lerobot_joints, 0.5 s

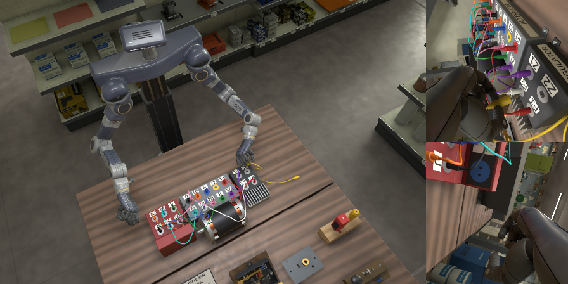R joints 82 37 -75 106 16 -50 -46, 548 -416 201, 49 -69 -53, 82 58 0, 14, tips 17 26 106, 17 68 108, 6 43 74, -10 40 66, -21 39 59. L joints 78 29 -72 96 73 -59 -112, 537 235 131, 78 1 -63, -6 100 -5, 2, tips 19 -34 106, 19 -58 108, 7 -45 63, -10 -43 56, -22 -42 51. Torso joints 671. Base. Camera 1184 -221 1587, -50 21 -84, 46 88 -5
{"right_j1.pos": 81.7, "right_j2.pos": 37.3, "right_j3.pos": -75.1, "right_j4.pos": 106.0, "right_j5.pos": 15.8, "right_j6.pos": -50.4, "right_j7.pos": -45.6, "right_grip.pos": 15, "right_thumb_x.pos": 17.2, "right_thumb_y.pos": 26.3, "right_thumb_z.pos": 106.3, "right_index_x.pos": 17.2, "right_index_y.pos": 67.8, "right_index_z.pos": 107.5, "right_middle_x.pos": 5.8, "right_middle_y.pos": 43.1, "right_middle_z.pos": 74.4, "right_ring_x.pos": -10.0, "right_ring_y.pos": 40.2, "right_ring_z.pos": 65.6, "right_little_x.pos": -21.2, "right_little_y.pos": 38.6, "right_little_z.pos": 59.3, "left_j1.pos": 78.2, "left_j2.pos": 29.3, "left_j3.pos": -72.0, "left_j4.pos": 96.3, "left_j5.pos": 73.3, "left_j6.pos": -59.1, "left_j7.pos": -112.1, "left_grip.pos": 2, "left_thumb_x.pos": 18.5, "left_thumb_y.pos": -34.2, "left_thumb_z.pos": 105.8, "left_index_x.pos": 18.8, "left_index_y.pos": -57.5, "left_index_z.pos": 107.7, "left_middle_x.pos": 6.5, "left_middle_y.pos": -45.0, "left_middle_z.pos": 62.8, "left_ring_x.pos": -10.2, "left_ring_y.pos": -43.1, "left_ring_z.pos": 56.2, "left_little_x.pos": -21.8, "left_little_y.pos": -41.7, "left_little_z.pos": 50.9, "t1.pos": 671.0, "forward.pos": 0.0, "left.pos": 0.0, "turn_left.pos": 0.0}

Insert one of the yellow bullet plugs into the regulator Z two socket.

{"right_j1.pos": 81.7, "right_j2.pos": 37.3, "right_j3.pos": -75.1, "right_j4.pos": 106.0, "right_j5.pos": 15.8, "right_j6.pos": -50.4, "right_j7.pos": -45.6, "right_grip.pos": 15, "right_thumb_x.pos": 17.1, "right_thumb_y.pos": 26.4, "right_thumb_z.pos": 106.3, "right_index_x.pos": 17.6, "right_index_y.pos": 67.9, "right_index_z.pos": 107.5, "right_middle_x.pos": 5.8, "right_middle_y.pos": 43.2, "right_middle_z.pos": 74.7, "right_ring_x.pos": -10.1, "right_ring_y.pos": 40.4, "right_ring_z.pos": 65.2, "right_little_x.pos": -20.9, "right_little_y.pos": 38.6, "right_little_z.pos": 59.3, "left_j1.pos": 84.4, "left_j2.pos": 20.9, "left_j3.pos": -74.1, "left_j4.pos": 91.2, "left_j5.pos": 78.2, "left_j6.pos": -56.8, "left_j7.pos": -134.0, "left_grip.pos": 0, "left_thumb_x.pos": 19.0, "left_thumb_y.pos": -38.3, "left_thumb_z.pos": 103.8, "left_index_x.pos": 19.6, "left_index_y.pos": -52.6, "left_index_z.pos": 105.5, "left_middle_x.pos": 6.5, "left_middle_y.pos": -44.3, "left_middle_z.pos": 63.6, "left_ring_x.pos": -10.4, "left_ring_y.pos": -43.4, "left_ring_z.pos": 56.0, "left_little_x.pos": -21.2, "left_little_y.pos": -41.1, "left_little_z.pos": 51.0, "t1.pos": 671.1, "forward.pos": 0.0, "left.pos": -0.1, "turn_left.pos": 0.0}
